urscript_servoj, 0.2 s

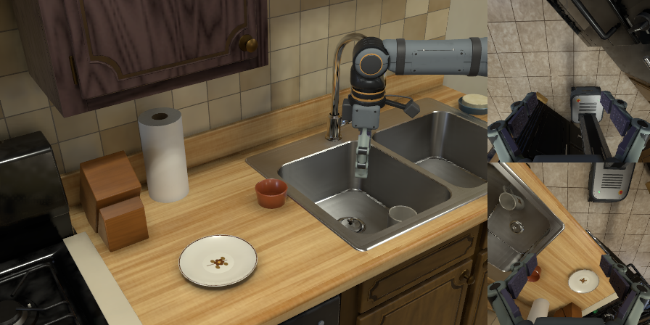R joints 2 129 96 129 -88 4, 421 -446 416, 0 0 -100, 0 100 0, 106. L joints 56 0 59 0 -115 0, 641 216 181, 0 0 -100, 0 -100 0, 106. Torso joints 670. Camera 394 601 1024, 23 -83 -50, -97 -24 -4
servoj([0.0359, 2.2578, 1.6709, 2.2587, -1.5413, 0.0771]) # right
rq_move(0) # right
servoj([0.9693, -0.0006, 1.0319, -0.0020, -2.0000, -0.0014]) # left
rq_move(0) # left
set_torso([0.670])

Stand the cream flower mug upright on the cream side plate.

servoj([0.0353, 2.2759, 1.6543, 2.2771, -1.5504, 0.0634]) # right
servoj([0.9800, -0.0012, 1.0359, -0.0024, -2.0147, -0.0010]) # left
set_torso([0.651])
